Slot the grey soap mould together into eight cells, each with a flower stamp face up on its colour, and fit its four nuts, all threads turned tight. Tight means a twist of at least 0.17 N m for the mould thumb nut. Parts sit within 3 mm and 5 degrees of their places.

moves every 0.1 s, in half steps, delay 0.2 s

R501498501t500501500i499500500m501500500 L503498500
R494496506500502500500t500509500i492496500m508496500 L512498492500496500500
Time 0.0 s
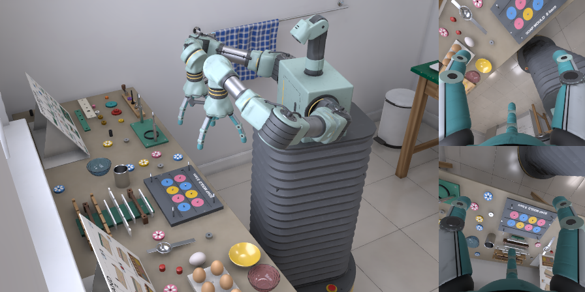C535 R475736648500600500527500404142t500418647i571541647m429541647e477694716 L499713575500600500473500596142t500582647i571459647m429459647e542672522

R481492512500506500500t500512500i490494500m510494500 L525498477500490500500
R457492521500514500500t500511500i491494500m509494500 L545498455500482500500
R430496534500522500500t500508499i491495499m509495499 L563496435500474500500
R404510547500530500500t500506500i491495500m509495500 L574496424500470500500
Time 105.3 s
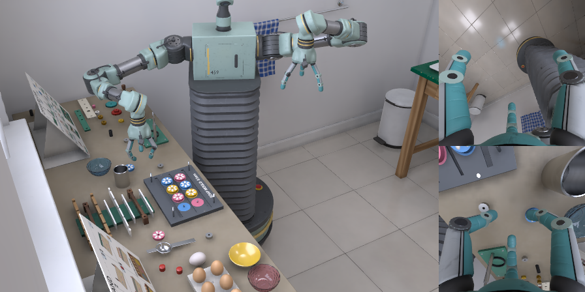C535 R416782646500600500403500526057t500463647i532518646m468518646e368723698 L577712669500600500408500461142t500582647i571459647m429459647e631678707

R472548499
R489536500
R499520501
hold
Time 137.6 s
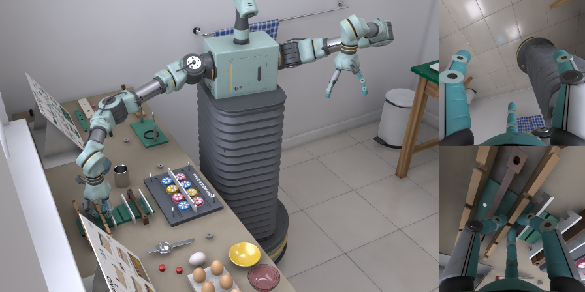C535 R394791567501600500588499547019t500483647i516509647m486508647e398725638 L614712657500600500422500438142t500582647i571459647m429459647e657678708

Rt500499500i496497500m506496499
Ri495497500m506496499
Ri495497500m501499499
R501496501i495497499
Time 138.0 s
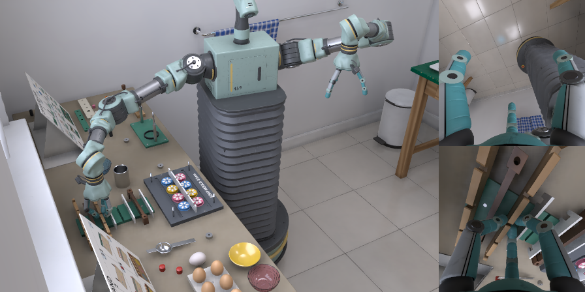C535 R393792567501600500588499547012t500483647i512507647m490506647e398725638 L615712657500600500422500438142t500582647i571459647m429459647e657678708

Ri495497499
Rt500503499i498498499m502498499
Rt500510496i490494494m511493494
R500490503499500501500t500517491i483489487m519488487
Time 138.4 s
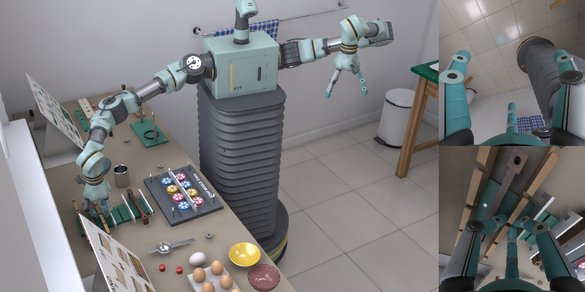C535 R393792567501600500588499547009t500482647i507505647m491506647e398725638 L615712657500600500422500438142t500582647i571459647m429459647e657678708

R500482503t500521488i478486482m523486483
R500462503t500520489
R503442503
R510424505
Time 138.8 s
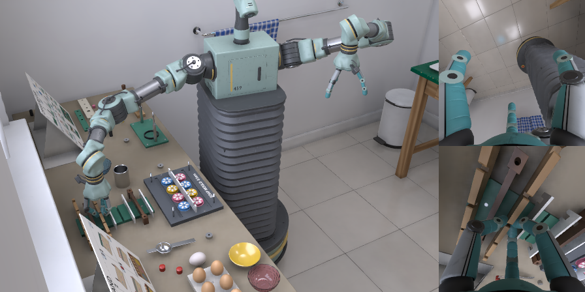C535 R393790567500600500588500547004t500484646i505504646m495504645e398725638 L614712657500600500422500438142t500582647i571459647m429459647e657678708

R521418508
R548426513
R577444520501500501500
R612468531
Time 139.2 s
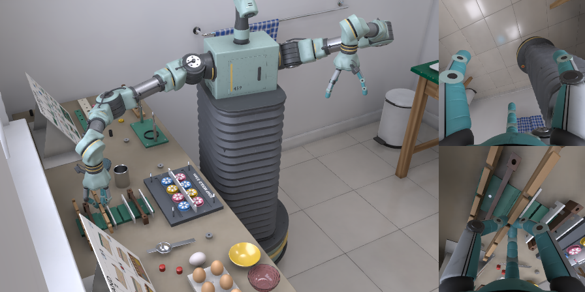C535 R395778568500600499588500547003t500484646i505504646m495504645e396720639 L615712657500600500422500438142t500582647i571459647m429459647e657678708

R636484542500500503500
R647494553
R650496562499500501500
R647496568
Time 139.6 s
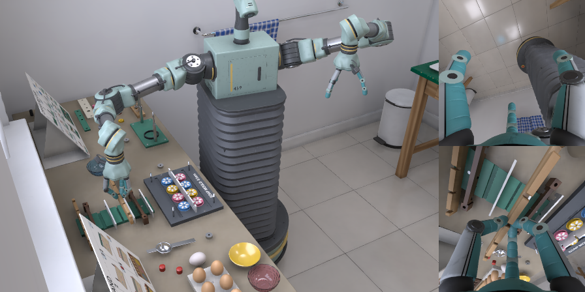C535 R415773573499600499588502547003t500484646i505504646m495504645e395718640 L615712657500600500422500438142t500582647i571459647m429459647e657678708

R644496573
R641498582500500500500
R638498587
R632498593499500501500
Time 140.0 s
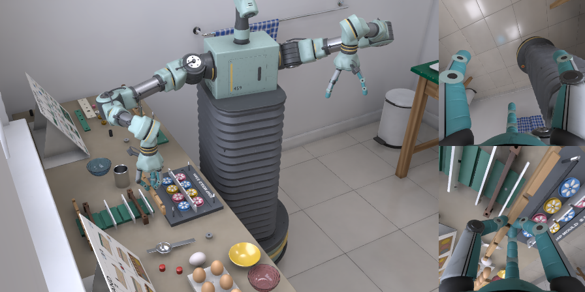C535 R441772585498600499588503547003t500484646i505504646m495504645e396721639 L615712657500600500422500438142t500582647i571459647m429459647e657678708

R623500595
R608508593
R591520584
R565538563501500501500e540530470
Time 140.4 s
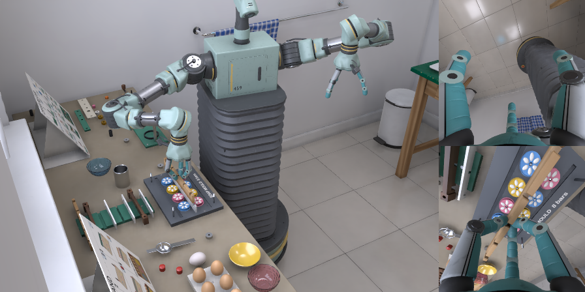C535 R464773601497600497588504547003t500484646i505504646m495504645e402726633 L615713657500600500422500438142t500582647i571459647m429459647e657678708

R541550541e527528482
R519548520
R507540510
R501522504
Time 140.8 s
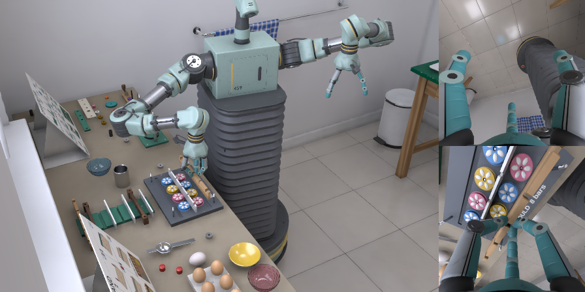C535 R476780611496600498588505547003t500484646i505504646m495504645e410731627 L615713657500600500422500438142t500582647i571459647m429459647e657678708

hold
hold
hold
R499498501
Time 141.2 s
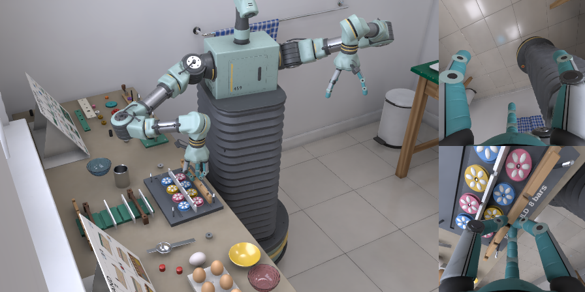C535 R476784612496600498588505547003t500484646i505504646m495504645e411734627 L615712657500600500422500438142t500582647i571459647m429459647e657678708

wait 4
R499498501
R497498500
hold
hold
hold
R498508504503500489500
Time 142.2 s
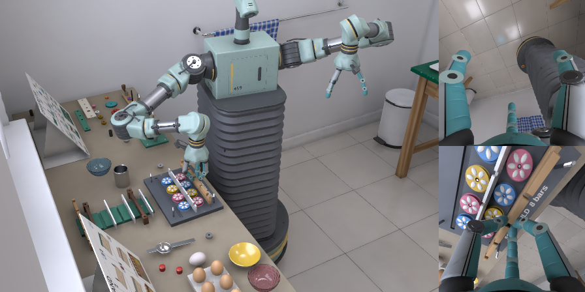C535 R476784611496600498588505547003t500484646i505504646m495504645e410734628 L615713657500600500422500438142t500582647i571459647m429459647e657678708

R496520504508500482500
R494526506509502480500
R494522503505500487500
R496514501
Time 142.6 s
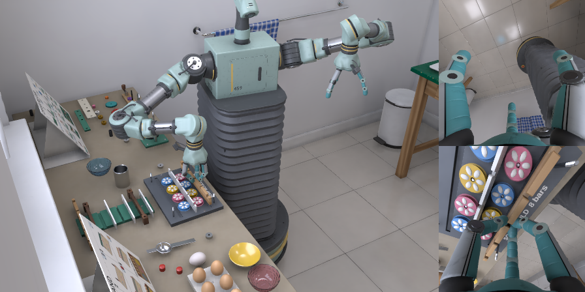C535 R476787612502600501588497547003t500484646i505504646m495504645e408735630 L615713657500600500422500438142t500582647i571459647m429459647e657678708

R497508500
R497502500
R497502497498500504500
R500504497497500508500
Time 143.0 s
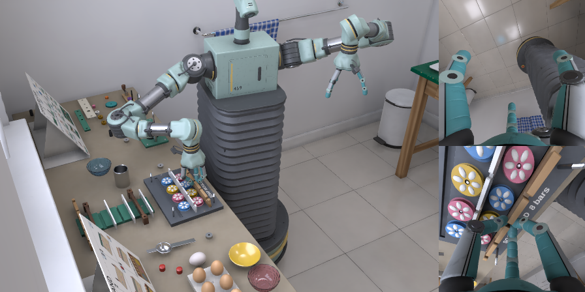C535 R475789612506600502588493547003t500485646i505504645m495504645e405737634 L615712657500600500422500438142t500582647i571459647m429459647e657678708

R506504497494500511500
R509500497493500513500i479486483
R509502497493500513500
R506502497
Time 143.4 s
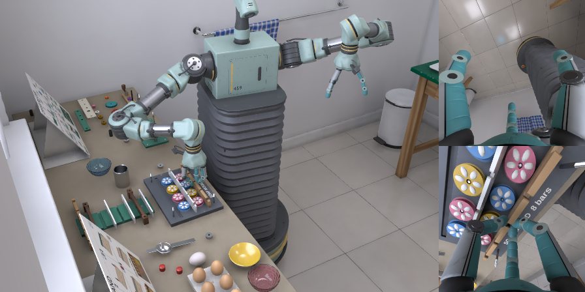C535 R475790611502600500588498547003t500485646i505505646m495505645e407737632 L615713657500600500422500438142t500582647i571459647m429459647e657678708

R503504500
R500502500
R500502503
R499502501
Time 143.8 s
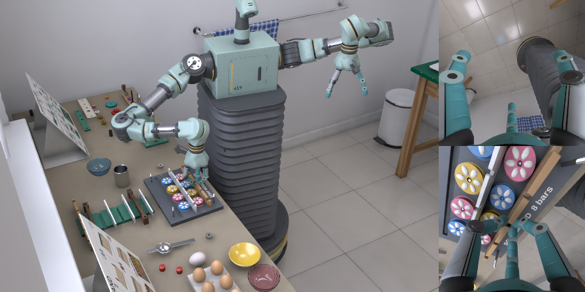C535 R476790611497600498588503547003t500485646i505504646m495504645e410738629 L615713657500600500422500438142t500582647i571459647m429459647e657678708

hold
R499500501
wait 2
Rt500510496i489493493m511493493
R499498501t500499500i499500500m501500500
R501496501t500498500i501501500m499501500
R501492501t500497500i502501500m498501500
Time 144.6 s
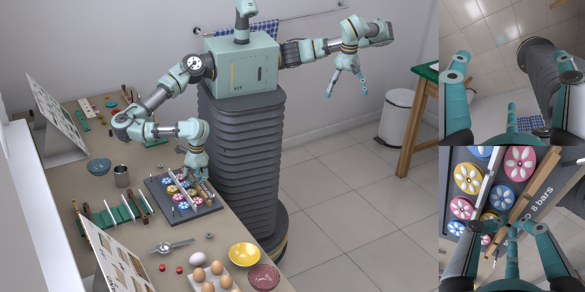C535 R476790611497600498588503547004t500484646i506505646m495505645e410738630 L615713657500600500422500438142t500582647i571459647m429459647e657678708

R500474503t500497499i503501499m497501499
R496454501t500493500i510505500m490505500
R482442498500496500500t500489500i514507501m486507501
R463444491500490500500t500493500i513506501m487506501
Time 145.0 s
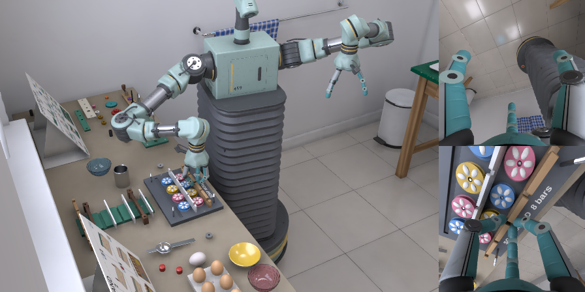C535 R476788611497600498588503547011t500480646i508506646m492506645e410737629 L615713657500600500422500438142t500582647i571459647m429459647e657678708

R430458481500482500500t500498500m491504501
R400474473501474499500i504502500
R374488466501468499500
R360494462501464499500
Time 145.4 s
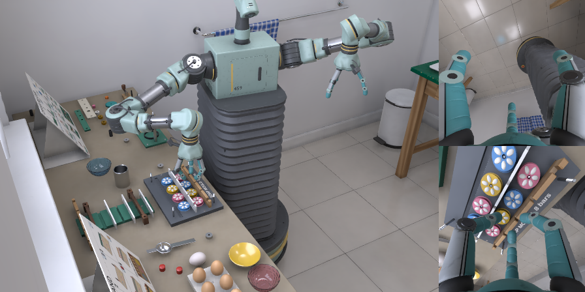C535 R468780609497600498585503553036t500473646i522513647m479513646e405730631 L615713657500600500422500438142t500582647i571459647m429459647e657678708

R354496459501462499500
R354496459501462499500
R357498459500462500500
R358498461500462500500
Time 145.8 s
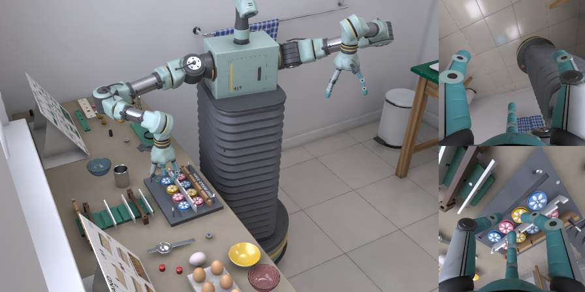C535 R444779602499600499571501570037t500473647i523513647m478513647e391719646 L615712657500600500422500438142t500582647i571459647m429459647e657678708

R367498464500464500500
R379496469500468500500
R400496473500474500500
R420496479500478500500
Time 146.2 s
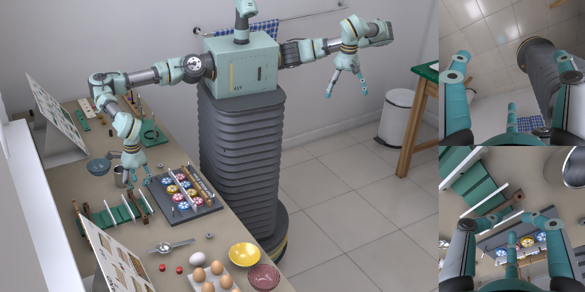C535 R419779595500600500553500584037t500473647i523513647m477513647e386710656 L615712657500600500422500438142t500582647i571459647m429459647e657678708

R444496484500484500500
R461498490500488503500
R480498497
hold
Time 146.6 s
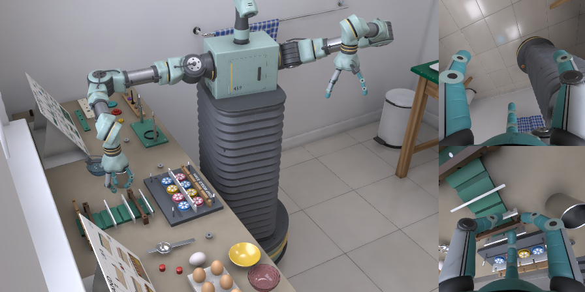C535 R405779591501600500542500591037t500473647i523513647m477513647e385708658 L615712657500600500422500438142t500582647i571459647m429459647e657678708

R500496503500500500500
hold
hold
B501500500
B508502500
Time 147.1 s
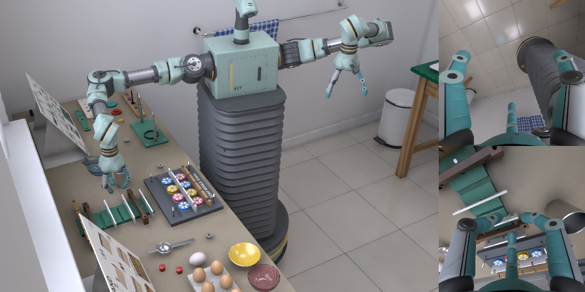C535 R403779590500600500541500591037t500473647i523513647m477513647e385708658 L615712657500600500422500438142t500582647i571459647m429459647e657678708

B521504500
B534506499
B543508499
B546509499
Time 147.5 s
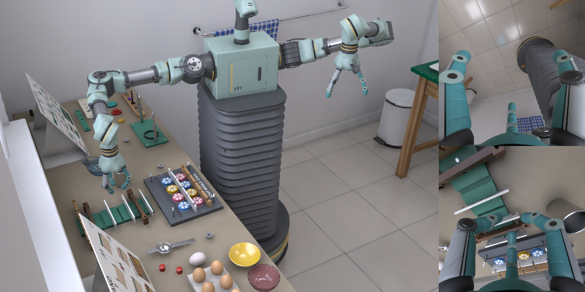C535 R404779589500600500541500591037t500473647i523513647m477513647e387708655 L615712656500600500422500438142t500582647i571459647m429459647e658678705

B541508500
B529505500
B514503500
hold
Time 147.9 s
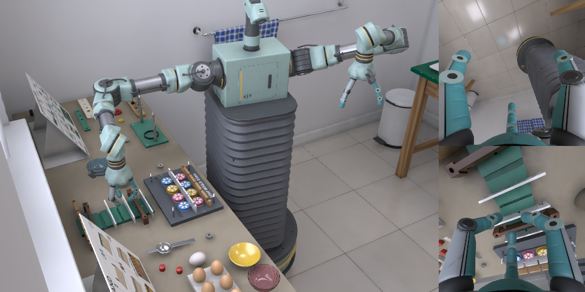C535 R414779571500600501541499591037t500473647i523513647m477513647e395709640 L626713637500600501422500438142t500582647i571459647m429459647e667678689

hold
hold
hold
hold
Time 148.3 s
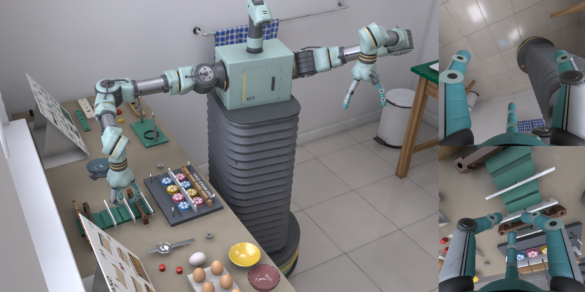C535 R414778570500600500541500591037t500473647i523513647m477513647e396707638 L626712637500600500421500438142t500582647i571459647m429459647e669678687

hold
hold
hold
hold
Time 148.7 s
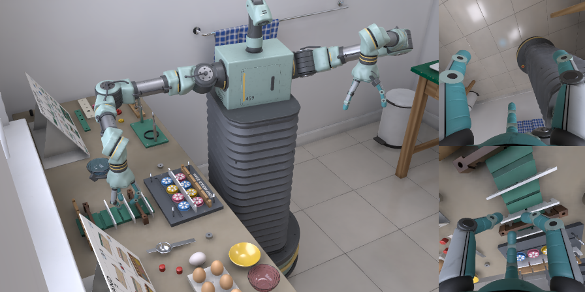C535 R415779569500600500541500591037t500473647i523513647m477513647e397708637 L627713635500600501422500438142t500582647i571459647m429459647e668678686

hold
hold
R489494497500506500500
R472490494500516500500
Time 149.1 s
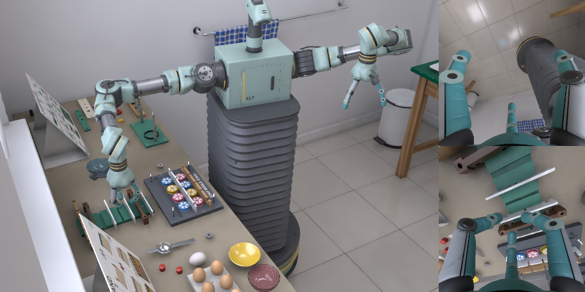C535 R414779570500600500541500591037t500473647i523513647m477513647e397708637 L626712636500600500422500438142t500582647i571459647m429459647e669678686

R445488489500530500500
R421492481500542500500
R396496472499554501500
R382498466499562501500
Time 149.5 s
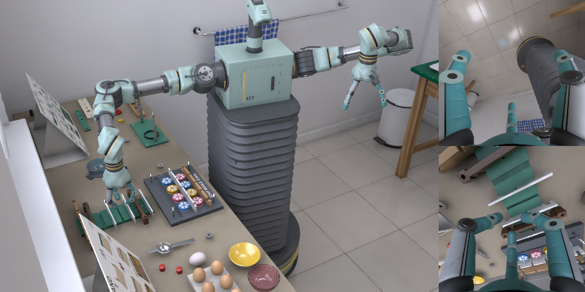C535 R410778568500600500548500588037t500473647i523513647m477513647e397708637 L626713635500600500421500438142t500582647i571459647m429459647e669678686

R383502467499562501500
R396508472500556500500
R421520481499542501500
R447532487500528503500
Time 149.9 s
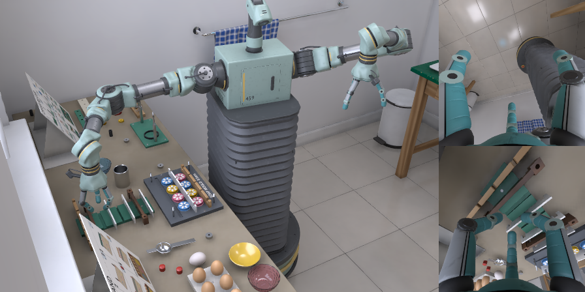C535 R390778562500600500576500565037t500473647i523513647m477513647e399712632 L626712636500600500421500438142t500582647i571459647m429459647e669678686

R472534496500514503500
R489530500
R497516503499502501500 L501498504
hold
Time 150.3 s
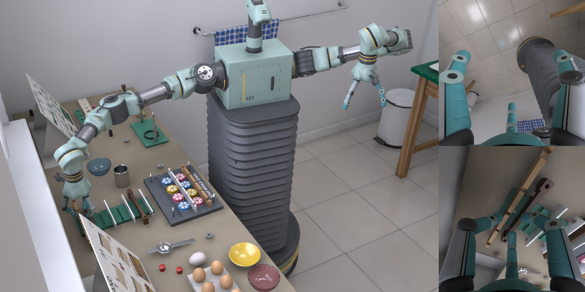C535 R379783559500600500588500548037t500473647i523513647m477513647e403718625 L626712636500600500422500438142t500582647i571459647m429459647e669678686

R503498503
hold
hold
hold
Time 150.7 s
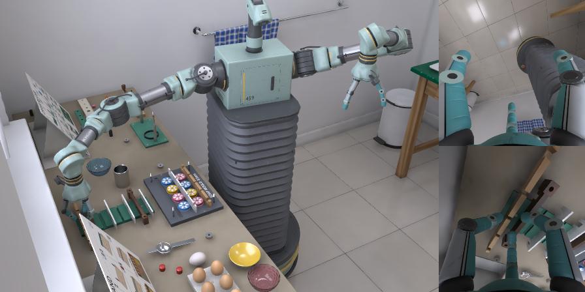C535 R378786559500600500588500547037t500473647i523513647m477513647e403719625 L626712636500600500421500438142t500582647i571459647m429459647e669678686

hold
hold
hold
R503494503
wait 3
R504510504t500504500i496498500m504498500
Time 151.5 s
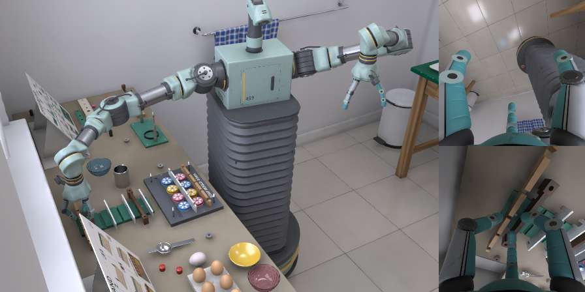C535 R379786559500600500588500547037t500473647i523513647m477513647e403719625 L626712636500600500421500438142t500582647i571459647m429459647e669678686

R504522504t500505500i496497500m504497500
R504530504t500505500i496497500m504497500
R503526503t500505500i495497500m504497500
R500516503t500505500i495497500m504498500
R499506501t500505500i495498500m505498500
